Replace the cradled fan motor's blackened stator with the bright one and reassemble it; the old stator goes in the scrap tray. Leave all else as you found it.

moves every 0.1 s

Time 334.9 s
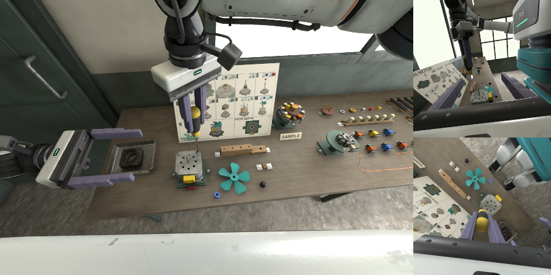C554 R488578318500600500420500440029e562513304 L454581297599506511511500401112e359539231 E499554

R500505500501555500500e501489496
R499505500500556500500
R499505501500556500500
R499505500500556500500
R499505501500556500500
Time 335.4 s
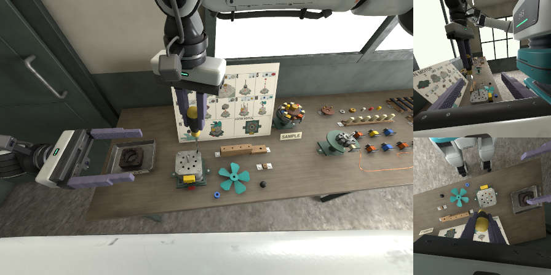C554 R488578317500600500408500540029e561507302 L453581297599506511511500401112e359539231 E499554

R499505500500555500500
R500505500500552500500
R500505500501533500500
hold
R500505501500502500500
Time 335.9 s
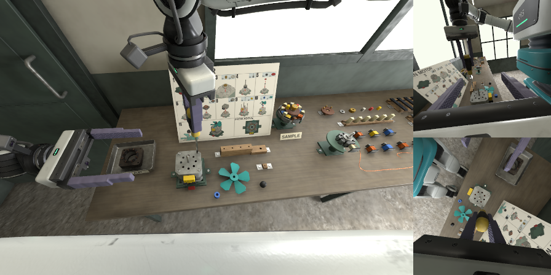C554 R488578317500600500457500590029e560503300 L453581297599506511511500401112e359539231 E499554

hold
R500504500500499500500
R500501500500495500500
R500498500500487500500
R500497500500469500500
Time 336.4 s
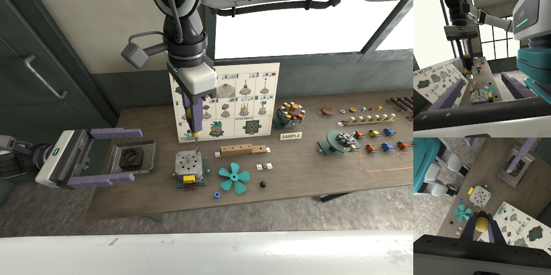C554 R488578317500600500449500586029e561503300 L453581297599506511511500401112e359539231 E499554

R500498500501451500500
R501500500500443500500
R501500500500442500500
R501500501500442500500
R500500500500441500500
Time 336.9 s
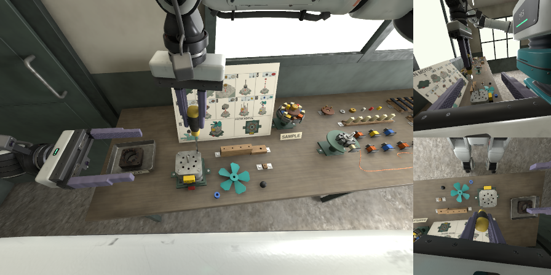C554 R488577317500600500401500511029e562510303 L453581297599506511511500401112e359539231 E499554

R500500500500441500500e501508503
R500500501500441500500
R500500500500441500500
R500500501500442500500
R500500500500442500500
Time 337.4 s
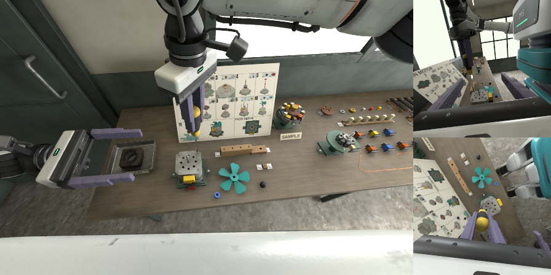C554 R488578318500600500457500410029e562515304 L453581297599506511511500401112e359539231 E499554

R500500501500441500500
R500500500500441500500
R499499500500441500500
R500500500500441500500
R499500500500442500500
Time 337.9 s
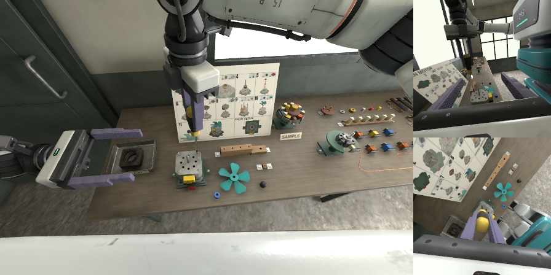C554 R488578318500600500563500422029e562520306 L454581297599506511511500401112e359539231 E499554

R500500500500442500500e498503501
R499500500500441499500
R499500500501441500500
R499500500501443500500
R501503500500454500500
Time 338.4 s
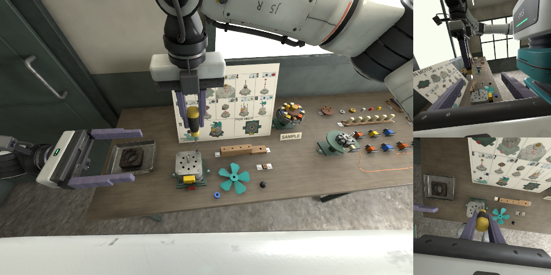C554 R488578318500600501599500511029e561523306 L454581297599506511511500401112e359539231 E499554

R500506499500471500500
R500504500500506500500
R500504501500540500500
R500504501500555500500
R500504501500558500500
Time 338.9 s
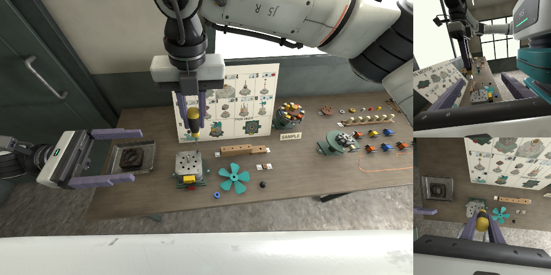C554 R488579318500600500600500496029e561523306 L453581297599506511511500401112e359539231 E499554

R500504501500558501500
R500504500501558501500
R500504500501559501500e503492498
R500504501500559501500
R500504501500559501500
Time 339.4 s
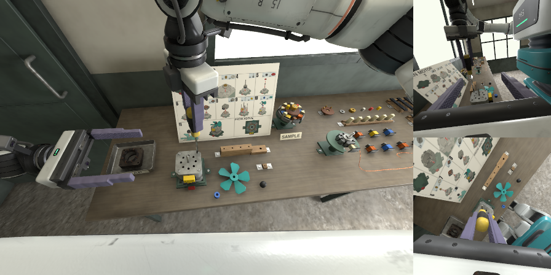C554 R488578318500600500552500415029e562519306 L454581297599506511511500401112e359539231 E499554

R500504500501558501500
R500504500501558500500
R499504500500559500500
R499504501500559500500
R500504500501558501500
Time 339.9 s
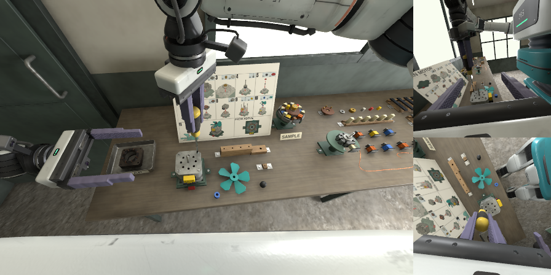C554 R488578318501600499440500420029e561515305 L453581297599506511511500401112e359539231 E499554

R500504500501558501500
R499504500501559500500e500489497
R499504501500559500500e499487496
R499504501501558500500
R499504501501558500500
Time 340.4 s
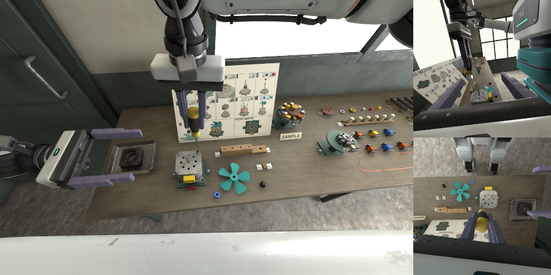C554 R488578317500600500401500517029e561509303 L453581297599506511511500401112e359539231 E499554

R499504501501559500500
R500504501501559500500
R500504501501554500500
R500504501500534500500
R500503501500513500500
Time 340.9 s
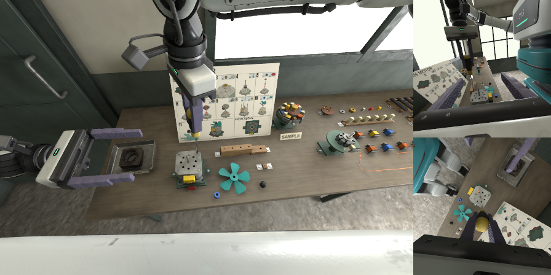C554 R488579317500600500452500588029e561505301 L454581297599506511511500401112e359539231 E499554

hold
hold
R500500500501496500500
R500497500501487500500
R500497501500469500500
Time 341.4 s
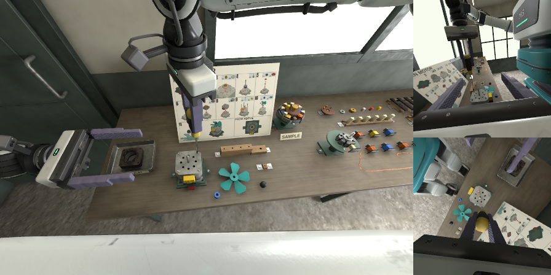C554 R488579317500600500452500588029e561505301 L454581297599506511511500401112e359539231 E499554

R501498501500451500500
R501500500500443500500
R501500500500442500500
R500500500500442500500
R500500500500441500500
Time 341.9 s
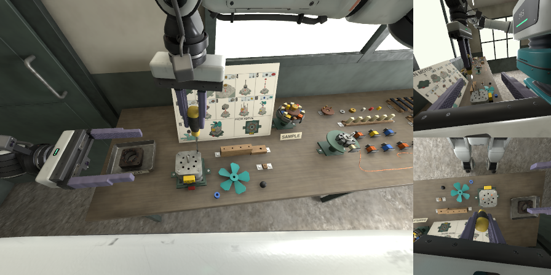C554 R488578317500600500400500500029e562511303 L453581297599506511511500401112e359539231 E499554

R500500500500441500500
R501500500500442500500
R500500501500442500500
R500500500500441500500
R500500500500441500500e501504501
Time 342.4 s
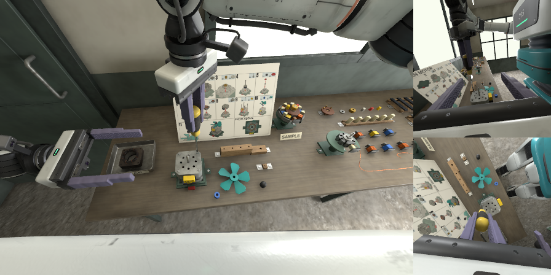C554 R488578318500600500457500410029e562517305 L453581297599506511511500401112e359539231 E499554

R500500500500441500500
R499499501500441500500
R499500501500441500500
R500500500500442499500
R500500500501442500500
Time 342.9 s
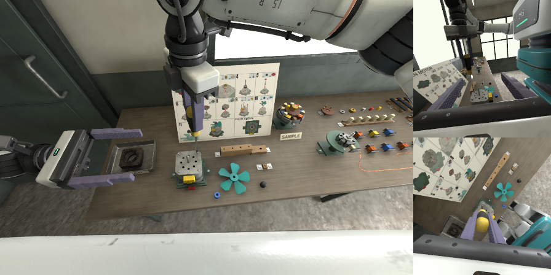C554 R488578318500600500553500415029e562520305 L453581297599506511511500401112e359539231 E499554

R499500500500441500500
R500500500500441499500
R499500500500441500500
R500501499500443500500
R500503499500454500500
